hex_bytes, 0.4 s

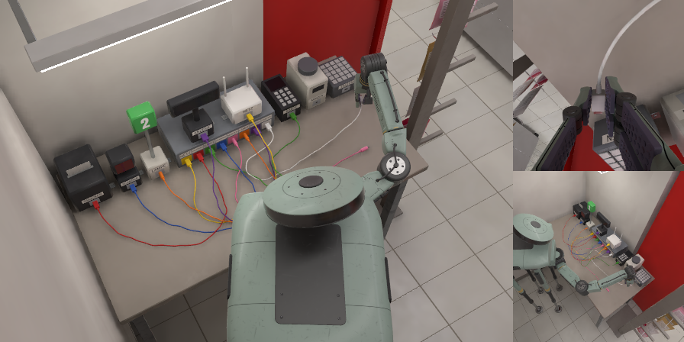R 369 1680 1382, 0 98 19, -100 0 0, 16. Base. Camera 1771, -1 84 54, 100 1 0

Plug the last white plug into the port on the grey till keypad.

6DA80491C75A7FE49AFFF800800800
